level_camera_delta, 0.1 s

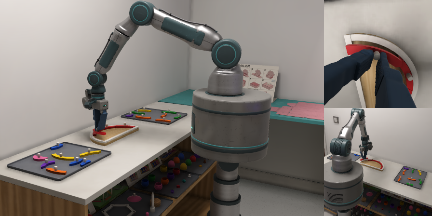R -302 504 1703, 1 100 0, -65 1 76, 10. Base. Camera 1332, 0 23 97, 100 -2 0

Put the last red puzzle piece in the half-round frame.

R500503501500500500498 B500500500
